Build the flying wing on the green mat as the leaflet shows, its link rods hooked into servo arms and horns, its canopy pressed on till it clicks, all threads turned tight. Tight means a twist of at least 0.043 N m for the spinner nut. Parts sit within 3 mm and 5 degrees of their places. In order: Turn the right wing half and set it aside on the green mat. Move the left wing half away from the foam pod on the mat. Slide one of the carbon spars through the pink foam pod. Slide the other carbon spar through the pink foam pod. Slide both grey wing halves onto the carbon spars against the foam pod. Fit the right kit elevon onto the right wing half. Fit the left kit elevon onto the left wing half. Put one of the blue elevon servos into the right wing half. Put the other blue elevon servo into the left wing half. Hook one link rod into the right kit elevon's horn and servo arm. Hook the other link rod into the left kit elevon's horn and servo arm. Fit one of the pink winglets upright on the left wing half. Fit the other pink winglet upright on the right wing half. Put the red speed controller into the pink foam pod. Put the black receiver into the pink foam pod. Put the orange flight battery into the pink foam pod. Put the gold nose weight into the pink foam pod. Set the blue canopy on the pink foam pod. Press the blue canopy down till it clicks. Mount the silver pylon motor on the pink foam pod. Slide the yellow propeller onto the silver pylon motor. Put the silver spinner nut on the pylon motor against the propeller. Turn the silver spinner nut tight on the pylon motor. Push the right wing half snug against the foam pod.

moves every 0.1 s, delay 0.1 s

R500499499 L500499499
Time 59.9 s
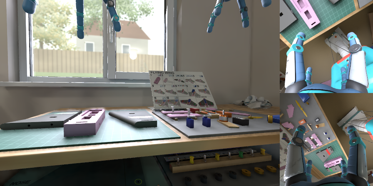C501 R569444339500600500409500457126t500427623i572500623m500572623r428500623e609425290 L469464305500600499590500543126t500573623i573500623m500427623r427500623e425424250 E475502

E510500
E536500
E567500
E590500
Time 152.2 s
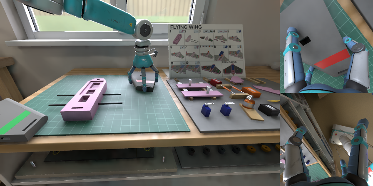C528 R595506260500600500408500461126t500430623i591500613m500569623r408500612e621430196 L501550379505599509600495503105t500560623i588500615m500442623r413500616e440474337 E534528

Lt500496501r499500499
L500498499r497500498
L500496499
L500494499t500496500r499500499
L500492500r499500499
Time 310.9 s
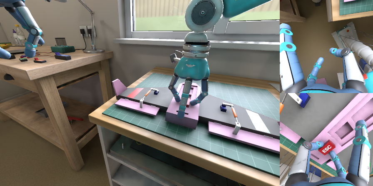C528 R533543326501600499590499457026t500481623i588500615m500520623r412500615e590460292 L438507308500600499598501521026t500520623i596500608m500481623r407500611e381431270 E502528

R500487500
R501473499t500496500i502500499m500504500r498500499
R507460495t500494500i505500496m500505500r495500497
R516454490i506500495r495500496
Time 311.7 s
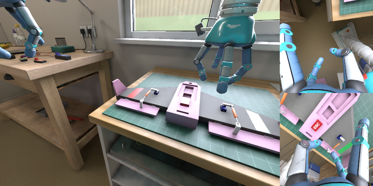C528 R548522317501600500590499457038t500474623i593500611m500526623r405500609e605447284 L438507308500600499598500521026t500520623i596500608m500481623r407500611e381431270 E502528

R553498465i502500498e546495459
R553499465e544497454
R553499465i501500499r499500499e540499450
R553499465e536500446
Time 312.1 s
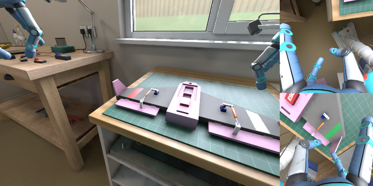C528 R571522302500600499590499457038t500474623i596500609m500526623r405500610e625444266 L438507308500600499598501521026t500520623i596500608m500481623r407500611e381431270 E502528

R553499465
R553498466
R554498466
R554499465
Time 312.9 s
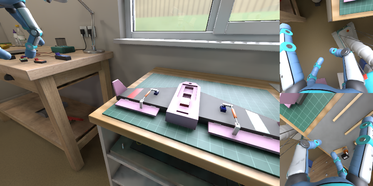C528 R618522273500600499590500457038t500474623i596500608m500526623r405500610e644447212 L438508308500600499598501521026t500520623i596500608m500481623r407500611e381431270 E502528

R554499466e490508452
R553500466e488505459
R547504469500500499500e489502469
R540509474e492502480
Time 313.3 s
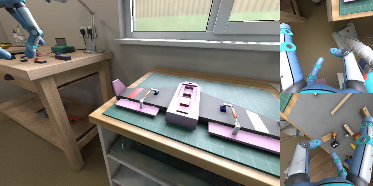C528 R642523259499600499590500457038t500474623i596500608m500526623r405500610e640449191 L438507308500600499598501521026t500520623i596500608m500481623r407500611e381431270 E502528

R529516482e497502492
R518524488
R509529494
R503530498
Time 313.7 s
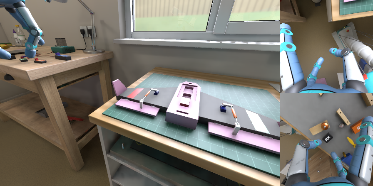C528 R653531252500600499590500457038t500474623i596500608m500526623r405500610e638450186 L438507308500600499598500521026t500520623i596500608m500481623r407500611e381431270 E502528

R500527500
R500521500
R500511499
R499503499
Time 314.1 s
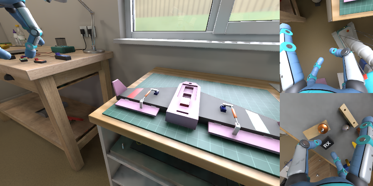C528 R653542251500600499590499457038t500474623i596500608m500526623r405500610e640449191 L438507308500600499598501521026t500520623i596500608m500481623r407500611e381431270 E502528

hold
hold
R501504500
R501510499499501501500
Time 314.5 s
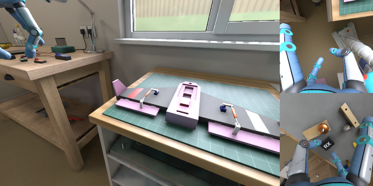C528 R653543251500600499590499457038t500474623i596500608m500526623r405500610e640449192 L438507308500600499598501521026t500520623i596500608m500481623r407500611e381431270 E502528

R501512498
R501509499
R501505499
hold
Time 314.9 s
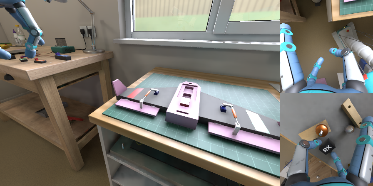C528 R653548251499600498590500456038t500474623i596500608m500526623r405500610e641449196 L438507308500600499598501521026t500520623i596500608m500481623r407500611e381431270 E502528

R500499499
Rt500504500m500496500
Rt500505500m500495500
Rt500505500m500495500
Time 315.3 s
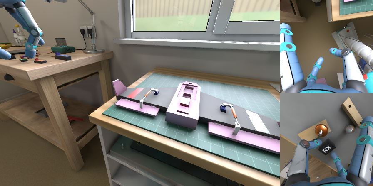C528 R654548251500600498590500456035t500476623i596500608m500524623r405500610e642449196 L438507308500600499598501521026t500520623i596500608m500481623r407500611e381431270 E502528

Rt500505500m500495500
Rt500505500m500495500
Rt500505500m500495500
Rt500501500m500499500
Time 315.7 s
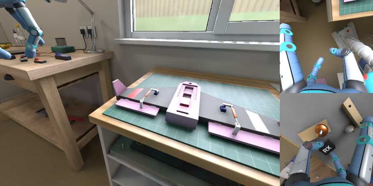C528 R654548251500600498590500456024t500482623i596500608m500519624r405500610e642449196 L438507308500600499598501521026t500520623i596500608m500481623r407500611e381431270 E502528

Rt500502498i498500502m500495497r500500499
Ri496500504r501500501
Rt500504499i495500504m500494498r502500502
Rt500505499
hold
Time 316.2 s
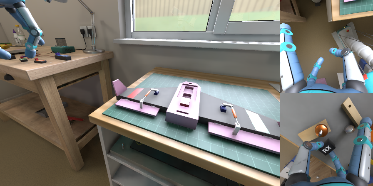C528 R654548251500600498590500456023t500482623i593500611m500518623r407500612e642449196 L438507308500600499598501521026t500520623i596500608m500481623r407500611e381431270 E502528

Ri497500502r501500501
R500497500
R500487500
R500475500
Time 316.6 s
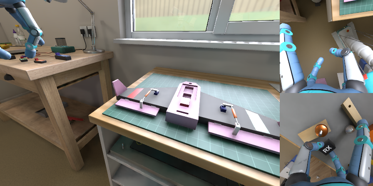C528 R654548251500600498590500456022t500483623i589500614m500519624r408500612e642449196 L438507308500600499598501521026t500520623i596500608m500481623r407500611e381431270 E502528

R499460500
R496450503
R486449511
R474456521
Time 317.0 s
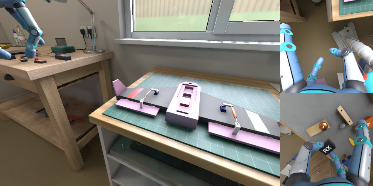C528 R653532252499600498590500456022t500483623i589500614m500519624r408500612e638448188 L438507308500600499598501521026t500520623i596500608m500481623r407500611e381431270 E502528

R463473530
R455488536e512501531
R452497538e513501540
R452499539
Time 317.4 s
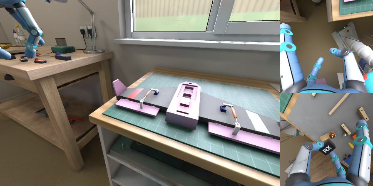C528 R638520264500600498590499456022t500483623i589500614m500519624r408500612e641447194 L438507308500600499598501521026t500520623i596500608m500481623r407500611e381431270 E502528

R451499538
R451499538
R452499538
R452499538
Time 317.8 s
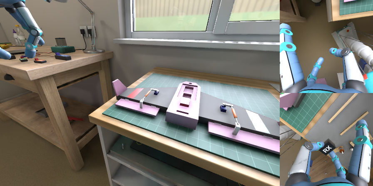C528 R616520280500600498590499456022t500483623i589500614m500519624r408500612e644446217 L438507308500600499598501521026t500520623i596500608m500481623r407500611e381431270 E502528

R451499538e489497561
R451499537e483496560
R452498538
R452499537
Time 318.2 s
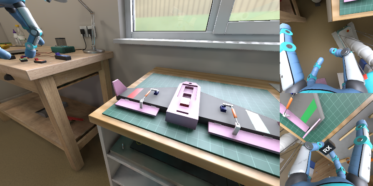C528 R595520297500600498590499456022t500483623i589500614m500519624r408500612e639445243 L438507308500600499598501521026t500520623i596500608m500481623r407500611e381431270 E502528

R452499537501499501500
R452498538
R452498538
R451499537e457502543
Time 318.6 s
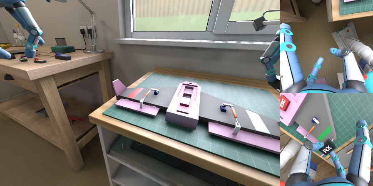C528 R574520313500600498590499457022t500483623i589500614m500519624r408500612e626447267 L438507308500600499598501521026t500520623i596500608m500481623r407500611e381431270 E502528

R451499537
R453499537
R457503533
R463508529
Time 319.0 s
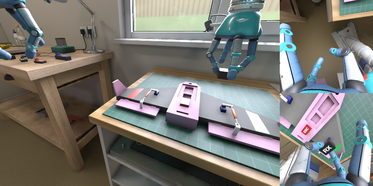C528 R553520330500600498590499457022t500483623i589500614m500519624r408500612e606449284 L438508308500600499598500521026t500520623i596500608m500481623r407500611e381431270 E502528

R473515520
R483522512
R492527505
R498529501
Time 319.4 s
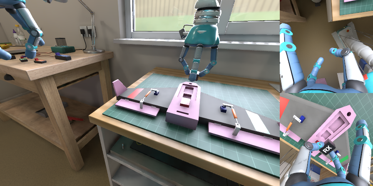C528 R540527339500600498590499457022t500483623i589500614m500519624r408500612e591456291 L438508308500600499598501521026t500520623i596500608m500481623r407500611e381431270 E502528

R500526499
R500520499
R500510499
R500502499
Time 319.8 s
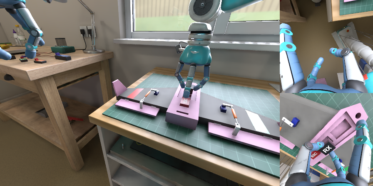C528 R539538339500600499590499457022t500483623i589500614m500519624r408500612e590462293 L438508308500600499598501521026t500520623i596500608m500481623r407500611e381431270 E502528

hold
hold
hold
R499503499500500499500
